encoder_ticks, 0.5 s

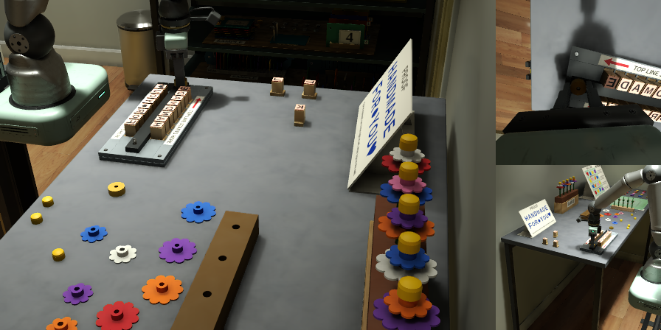R joints -4 9 -8 124 2 47 157, 426 -24 44, 0 0 -100, 31 -95 0, 29. Torso joints 539. Base. Camera 927 -1307 668, -22 82 -53, 97 24 -3
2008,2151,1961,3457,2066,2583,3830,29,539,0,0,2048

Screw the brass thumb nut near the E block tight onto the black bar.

2008,2151,1963,3457,2065,2583,3821,44,539,0,0,2048
